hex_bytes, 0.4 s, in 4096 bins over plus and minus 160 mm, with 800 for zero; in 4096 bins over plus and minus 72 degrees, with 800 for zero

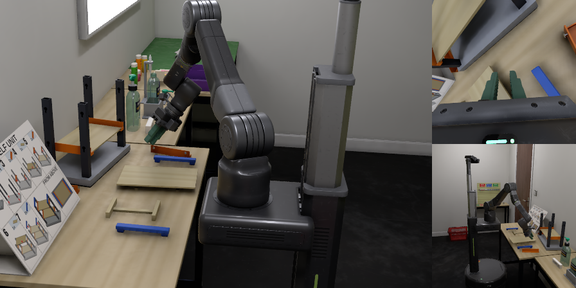R -209 790 1974, -60 79 -15, 52 52 67, 20. Base. Camera 1669, 1 37 93, 100 -3 0

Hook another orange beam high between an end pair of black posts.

874BD864861462D640D09800800800
